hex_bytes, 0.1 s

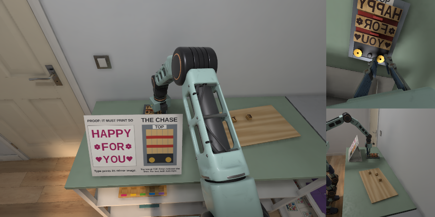R -16 711 606, 0 100 -1, 87 1 48, 24. Base. Camera 1566, 0 71 71, 100 0 0

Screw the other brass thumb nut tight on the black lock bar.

80B7FD8007FD810AC4DB1800800800
